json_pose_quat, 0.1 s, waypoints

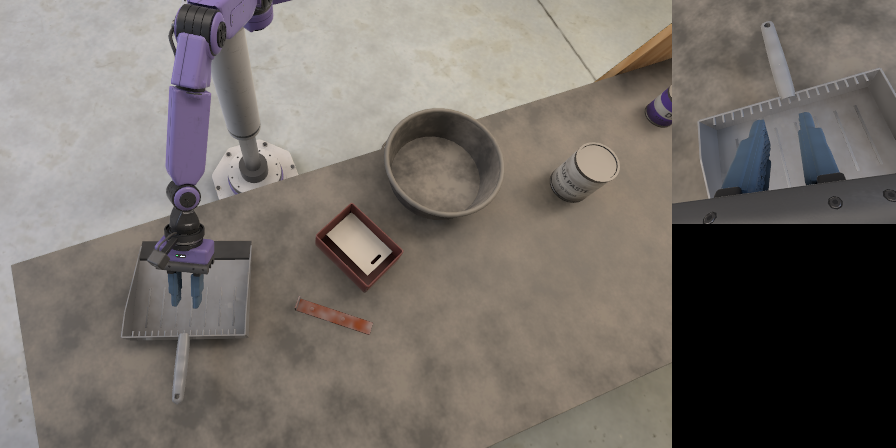R 656 -249 952, 64 -31 -70, -44 -90 0, 29. Camera 899 -91 1848, -30 18 -94, 36 93 6
{"arm": {"position": [0.656, -0.249, 0.952], "rotation": [0.087, 0.898, -0.209, 0.376], "gripper": 0.029}}

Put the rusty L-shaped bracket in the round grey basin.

{"arm": {"position": [0.683, -0.151, 0.939], "rotation": [0.099, 0.891, -0.232, 0.377]}}
